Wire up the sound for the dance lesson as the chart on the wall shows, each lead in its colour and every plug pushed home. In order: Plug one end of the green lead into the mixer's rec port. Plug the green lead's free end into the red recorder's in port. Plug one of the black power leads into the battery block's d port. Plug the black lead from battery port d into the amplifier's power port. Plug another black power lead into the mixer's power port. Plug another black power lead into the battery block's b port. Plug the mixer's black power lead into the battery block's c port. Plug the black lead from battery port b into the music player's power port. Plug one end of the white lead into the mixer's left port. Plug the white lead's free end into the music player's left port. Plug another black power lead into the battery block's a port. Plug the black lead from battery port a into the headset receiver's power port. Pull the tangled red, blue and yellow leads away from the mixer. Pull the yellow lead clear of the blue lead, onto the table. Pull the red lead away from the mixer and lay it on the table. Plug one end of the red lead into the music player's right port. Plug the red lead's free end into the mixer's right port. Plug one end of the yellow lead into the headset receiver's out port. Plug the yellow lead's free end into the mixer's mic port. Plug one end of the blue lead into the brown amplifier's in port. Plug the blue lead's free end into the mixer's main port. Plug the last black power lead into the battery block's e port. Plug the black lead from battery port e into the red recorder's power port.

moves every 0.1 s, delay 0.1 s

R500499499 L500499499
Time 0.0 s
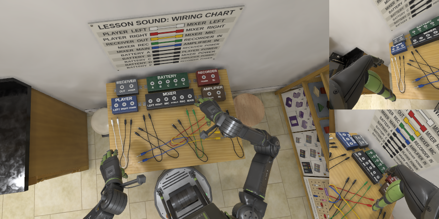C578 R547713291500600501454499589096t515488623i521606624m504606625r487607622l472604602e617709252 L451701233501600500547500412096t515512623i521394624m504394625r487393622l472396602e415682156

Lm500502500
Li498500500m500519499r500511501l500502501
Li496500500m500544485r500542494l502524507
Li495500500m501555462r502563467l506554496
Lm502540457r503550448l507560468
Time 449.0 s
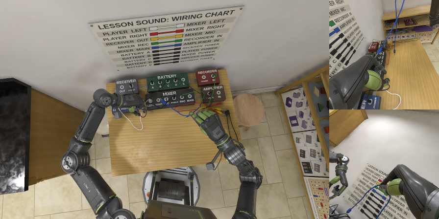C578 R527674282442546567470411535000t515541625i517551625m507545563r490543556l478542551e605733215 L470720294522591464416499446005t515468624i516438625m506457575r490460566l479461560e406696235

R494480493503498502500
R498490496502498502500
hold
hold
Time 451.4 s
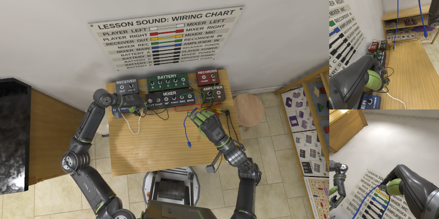C578 R525667280438542566471409531000t515541625i517551625m507545563r490543556l478542551e602729220 L470720294522591464416499446005t515468624i516438625m506457575r490460566l479461560e406696235

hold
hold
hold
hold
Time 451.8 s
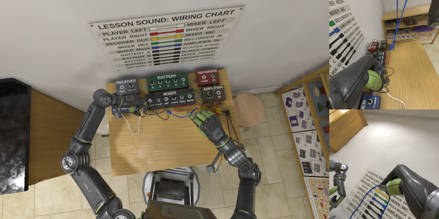C578 R525667280438542566471409531000t515541625i517551625m507545563r490543556l478542551e602729220 L470720294522591464416499446005t515468624i516438625m506457575r490460566l479461560e406696235

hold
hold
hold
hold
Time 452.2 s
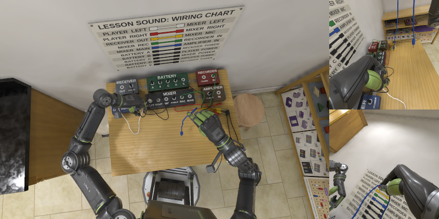C578 R525667280438542566471409531000t515541625i517551625m507545563r490543556l478542551e602729220 L470720294522591464416499446005t515468624i516438625m506457575r490460566l479461560e406696235

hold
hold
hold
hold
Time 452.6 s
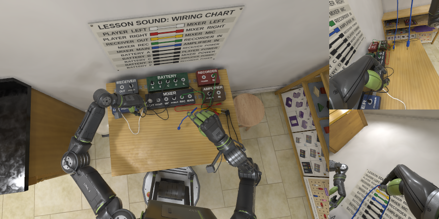C578 R525667280438542566471409531000t515541625i517551625m507545563r490543556l478542551e602729220 L470720294522591464416499446005t515468624i516438625m506457575r490460566l479461560e406696235

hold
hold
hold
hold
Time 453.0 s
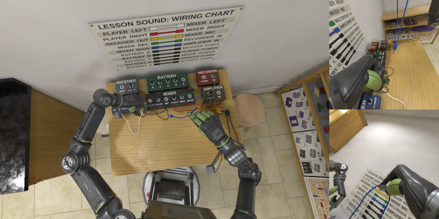C578 R525667280438542566471409531000t515541625i517551625m507545563r490543556l478542551e602729220 L470720294522591464416499446005t515468624i516438625m506457575r490460566l479461560e406696235

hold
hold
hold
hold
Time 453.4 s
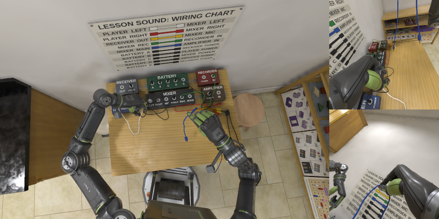C578 R525667280438542566471409531000t515541625i517551625m507545563r490543556l478542551e602729220 L470720294522591464416499446005t515468624i516438625m506457575r490460566l479461560e406696235

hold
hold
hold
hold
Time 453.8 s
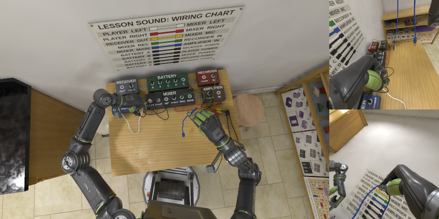C578 R525667280438542566471409531000t515541625i517551625m507545563r490543556l478542551e602729220 L470720294522591464416499446005t515468624i516438625m506457575r490460566l479461560e406696235

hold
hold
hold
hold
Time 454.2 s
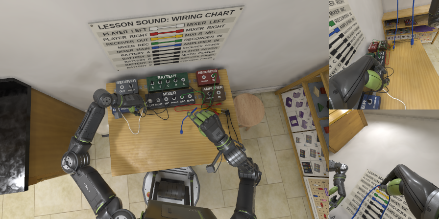C578 R525667280438542566471409531000t515541625i517551625m507545563r490543556l478542551e602729220 L470720294522591464416499446005t515468624i516438625m506457575r490460566l479461560e406696235

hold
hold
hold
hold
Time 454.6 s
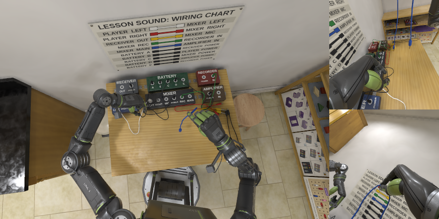C578 R525667280438542566471409531000t515541625i517551625m507545563r490543556l478542551e602729220 L470720294522591464416499446005t515468624i516438625m506457575r490460566l479461560e406696235

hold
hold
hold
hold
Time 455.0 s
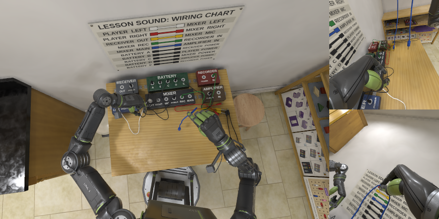C578 R525667280438542566471409531000t515541625i517551625m507545563r490543556l478542551e602729220 L470720294522591464416499446005t515468624i516438625m506457575r490460566l479461560e406696235

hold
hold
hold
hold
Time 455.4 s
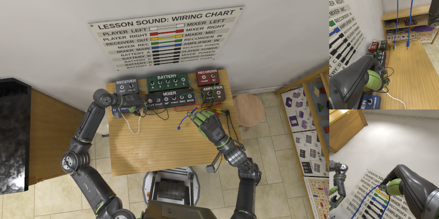C578 R525667280438542566471409531000t515541625i517551625m507545563r490543556l478542551e602729220 L470720294522591464416499446005t515468624i516438625m506457575r490460566l479461560e406696235

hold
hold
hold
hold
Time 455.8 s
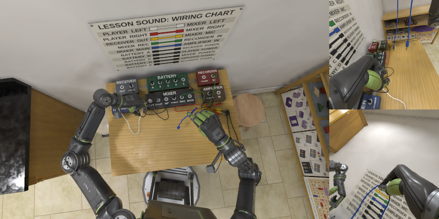C578 R525667280438542566471409531000t515541625i517551625m507545563r490543556l478542551e602729220 L470720294522591464416499446005t515468624i516438625m506457575r490460566l479461560e406696235

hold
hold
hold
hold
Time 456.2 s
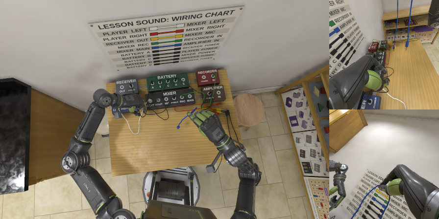C578 R525667280438542566471409531000t515541625i517551625m507545563r490543556l478542551e602729220 L470720294522591464416499446005t515468624i516438625m506457575r490460566l479461560e406696235

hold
R507498501
R513498505
R518498508
R520498509
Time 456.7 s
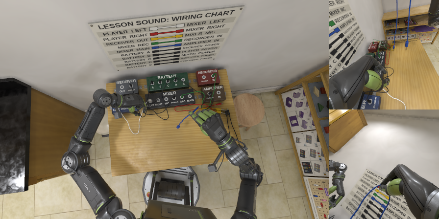C578 R527667282438542566471409531000t515541625i517551625m507545563r490543556l478542551e604728219 L470720294522591464416499446005t515468624i516438625m506457575r490460566l479461560e406696235

R521497509
R521498510500501500500
R520498510
R519497509
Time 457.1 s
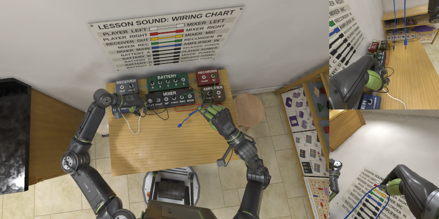C578 R536666286439543567471409531000t515541625i517551625m507545563r490543556l478542551e611725217 L470720294522591464416499446005t515468624i516438625m506457575r490460566l479461560e406696235

R516498507
R511498504
hold
R502499499
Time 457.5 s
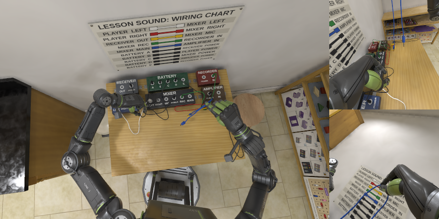C578 R542666290439542567471409531000t515541625i517551625m507545563r490543556l478542551e616722215 L470720294522591464416499446005t515468624i516438625m506457575r490460566l479461560e406696235

hold
hold
hold
hold
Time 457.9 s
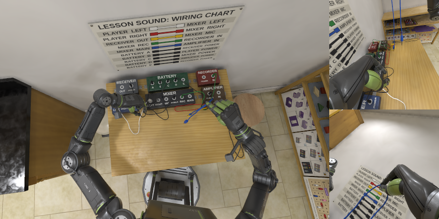C578 R542666290439542567472409531000t515541625i517551625m507545563r490543556l478542551e617722215 L470720294522591464416499446005t515468624i516438625m506457575r490460566l479461560e406696235

R500499498
hold
R500499498
hold
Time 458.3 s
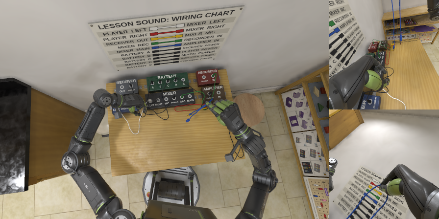C578 R542666290439542567472409531000t515541625i517551625m507545563r490543556l478542551e616722215 L470720294522591464416499446005t515468624i516438625m506457575r490460566l479461560e406696235

hold
hold
hold
hold
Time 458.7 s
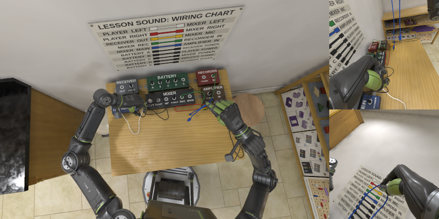C578 R542666290439542567471409531000t515541625i517551625m507545563r490543556l478542551e616722215 L470720294522591464416499446005t515468624i516438625m506457575r490460566l479461560e406696235

hold
hold
hold
hold
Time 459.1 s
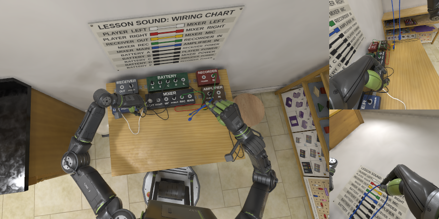C578 R542666290439542567472409531000t515541625i517551625m507545563r490543556l478542551e616722215 L470720294522591464416499446005t515468624i516438625m506457575r490460566l479461560e406696235

hold
hold
hold
hold
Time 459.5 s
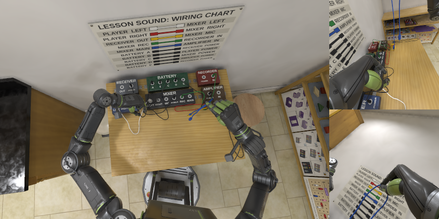C578 R542666290439542567472409531000t515541625i517551625m507545563r490543556l478542551e616722215 L470720294522591464416499446005t515468624i516438625m506457575r490460566l479461560e406696235

hold
hold
hold
hold
L507499498499495499500
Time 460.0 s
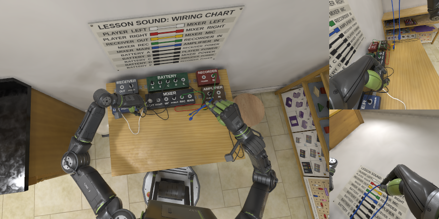C578 R542666290439542567472409531000t515541625i517551625m507545563r490543556l478542551e616722215 L470720294522591464416499446005t515468624i516438625m506457575r490460566l479461560e406696235

L513499498497490498500
L519500498495486496500
L524500498494482494500
L529501497494477493500
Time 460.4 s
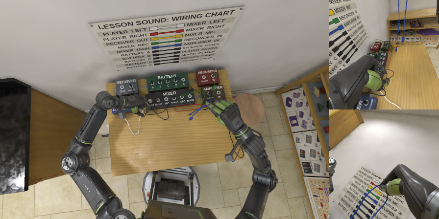C578 R542666290439542567471409531000t515541625i517551625m507545563r490543556l478542551e616722215 L475720294530588464423499436005t515468624i516438625m506457575r490460566l479461560e405697234

L532502496494474492500
L534504495494474491500
L535505495495473490500
L534506495496474489500
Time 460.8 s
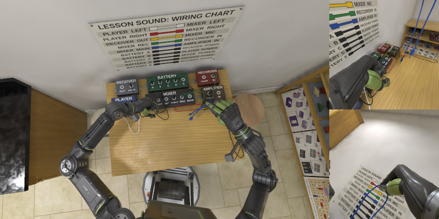C578 R542666290439542567471409531000t515541625i517551625m507545563r490543556l478542551e616722215 L489721293552580470451499413005t515468624i516438625m506457575r490460566l479461560e402700231

L533507495497474489500
L533509494498474489500
L533511494499475489500
L529513495500478490500
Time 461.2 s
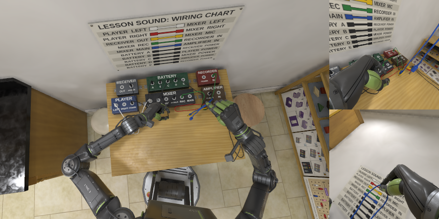C578 R542666290439542567472409531000t515541625i517551625m507545563r490543556l478542551e616722215 L504725292571569491487500401005t515468624i516438625m506457575r490460566l479461560e403704230

L525514497501481491500
R500499498 L519514498501485493500e521531501
L513515498501489495500e516525498
L507514498501493497500e511518496
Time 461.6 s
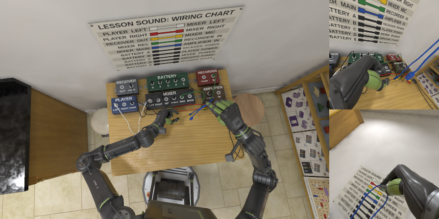C578 R542666290439542567472409531000t515541625i517551625m507545563r490543556l478542551e616722215 L516731292579560512515500401005t515468624i516438625m506457575r490460566l479461560e412718231

L503512499
L501508499500499500500
L500503499500499500500
hold
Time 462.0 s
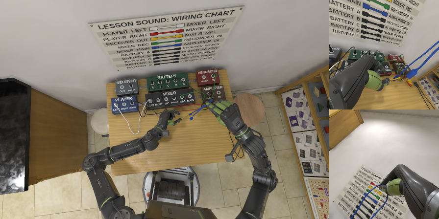C578 R542666290439542567472409531000t515541625i517551625m507545563r490543556l478542551e616722215 L518737292580557517521500402005t515468624i516438625m506457575r490460566l479461560e415724230

hold
hold
hold
L504502500
L508506501
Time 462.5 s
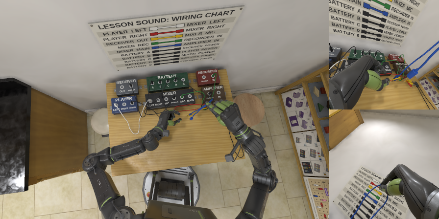C578 R542666290439542567472409531000t515541625i517551625m507545563r490543556l478542551e616722215 L518737292580557518522500402005t515468624i516438625m506457575r490460566l479461560e415724229

L512509502
L514510502
L515511502
L514511502
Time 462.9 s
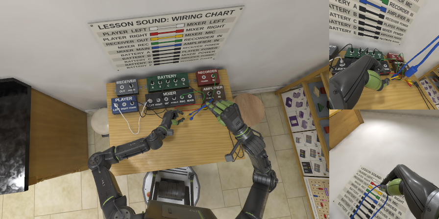C578 R542666290439542567472409531000t515541625i517551625m507545563r490543556l478542551e616722215 L523742293580557518522500402005t515468624i516438625m506457575r490460566l479461560e420728231

L512510502
L511508502
L509505501
L505503500
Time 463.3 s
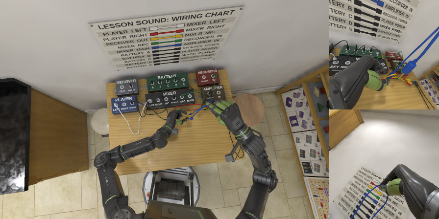C578 R542666290439542567472409531000t515541625i517551625m507545563r490543556l478542551e616722215 L529746295580557518522500402005t515468624i516438625m506457575r490460566l479461560e426731231

L502501499
hold
hold
Lt500496500i500503500
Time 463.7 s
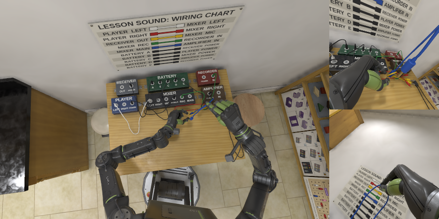C578 R542666290439542567472409531000t515541625i517551625m507545563r490543556l478542551e616722215 L530747295580557518522500402005t515468624i516438625m506457575r490460566l479461560e427732232

hold
Lt500496500i500503500
Lt500496500i500503500
Li500503500
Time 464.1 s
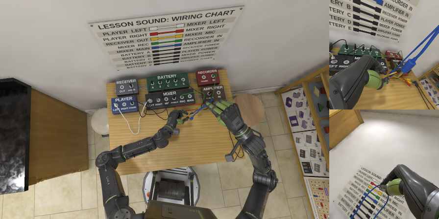C578 R542666290439542567472409531000t515541625i517551625m507545563r490543556l478542551e616722215 L530747295580557518522500402000t515464624i516441625m506457575r490460566l479461560e427732232

Lt500496500i500504500
Lt500496500i500504500
Lt500496500i501504500
Li501504500
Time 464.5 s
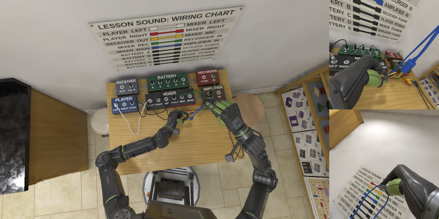C578 R542666290439542567472409531000t515541625i517551625m507545563r490543556l478542551e616722215 L530747295580557518522500402000t515459624i516446625m506457575r490460566l479461560e427732232

Lt500496499i500504499m500500499
Lt501491497i501509497m500500497r500500498l500500498
Lt501486495i502513495m500500497r500500497
Lt501486495m500500497l501500497
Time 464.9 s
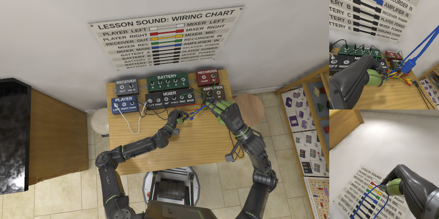C578 R542666290439542567472409531000t515541625i517551625m507545563r490543556l478542551e616722215 L530747295580557518522500402000t515458624i516447625m506457573r490460565l479461559e427732232

Lt501487495m500500497r500500498
Lt501493497i501507497m500500499r500500499l501500499
Lt501504499i500497499m500500502r500500502l500500502
Lt501511500i499490500m500500504
Lt500511500i499490500m500500504
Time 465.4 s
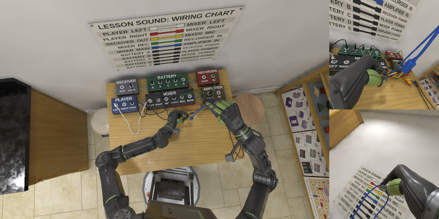C578 R542666290439542567472409531000t515541625i517551625m507545563r490543556l478542551e616722215 L530747295580557518522500402000t515458624i516447625m506457571r490460563l479461557e427732232

Lr500500502l500500502
Ll500500501
hold
L500498499500499500500
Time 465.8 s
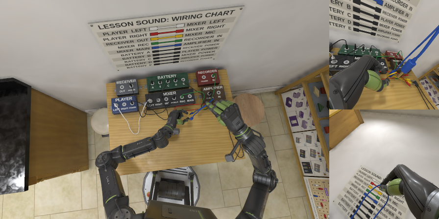C578 R542666290439542567472409531000t515541625i517551625m507545563r490543556l478542551e616722215 L530747295580557518522500402007t515469624i516437625m507456575r490460566l479461560e427732232

L498497498500494501500t500501501e504502501
L496495496500489502500
L495492494499487502500
L495491493499486502500
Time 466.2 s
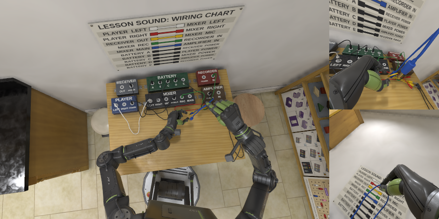C578 R542666290439542567472409531000t515541625i517551625m507545563r490543556l478542551e616722215 L529746295577559524530500405008t515470624i516437625m507456575r490460566l479461560e429734231

L496493494499486502500
L497495495499487502500
L499497497500492501500
hold
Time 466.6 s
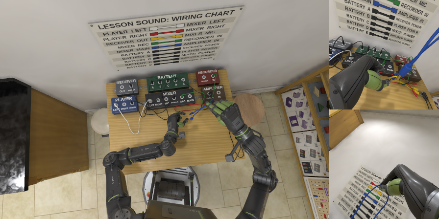C578 R543666290439542567472409531000t515541625i517551625m507545563r490543556l478542551e616722215 L527743293569561538549500413008t515470625i516437625m507456575r490460566l479461560e436738231

hold
L499499499
L500499499t500498499
L504502502t500494498i500503499m500500499r500500499
L508505504t500498500i500501500m499500500
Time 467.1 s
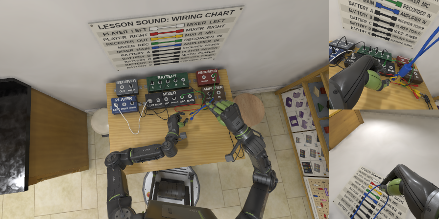C578 R542666290439542567472409531000t515541625i517551625m507545563r490543556l478542551e616722215 L527743293568561540551500414008t515470625i516437625m507456575r490460566l479461560e437738231

L510507505t500497499i500502499m500500499e510500505
L510507505t501493498i501506498m500500497r500500497l500500498
L508505504t501489497i501510497l501500497
L505504502i501508498m500500497r500500497
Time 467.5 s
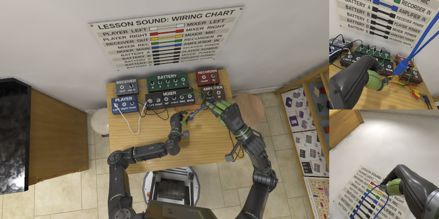C578 R543666290439542567472409531000t515541625i517551625m507545563r490543556l478542551e616723215 L531747295568561540551500414001t515464623i516441624m506456573r490460565l479461559e441739232

L502502500m500500497r500500497l501499497
L500500499t499506502i499494502m500500503r499500503l500500503
Lt500501501i500499501m500500502r499500502l500500502
Lt500497499i500503499m500500498r500499499l500499499
